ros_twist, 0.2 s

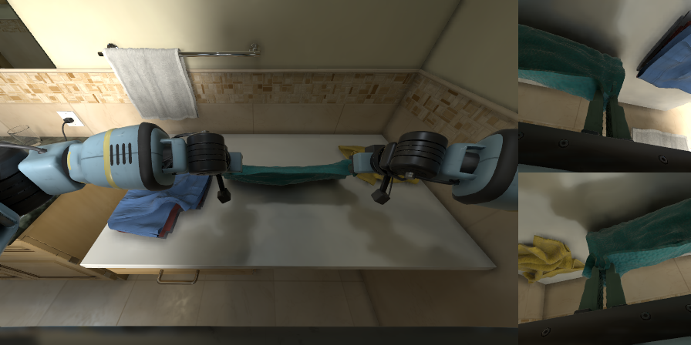R 568 -291 960, 64 1 -77, -1 100 1, 6. L 572 100 959, 64 1 -77, 0 100 1, 6. Base. Head 0 46. Camera 188 0 1329, 70 0 -72, 0 -100 0

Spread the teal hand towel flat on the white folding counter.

right_twist: {linear: {x: -0.084, y: 0.001, z: -0.076}, angular: {x: -0.04, y: 0.19, z: 0.00}}
right_gripper: {position: 0.007}
left_twist: {linear: {x: -0.080, y: 0.002, z: -0.075}, angular: {x: 0.00, y: 0.18, z: 0.00}}
left_gripper: {position: 0.007}
cmd_vel: {linear: {x: 0.000, y: 0.000}, angular: {z: 0.00}}
head: {pan: 0.00, tilt: 0.00}
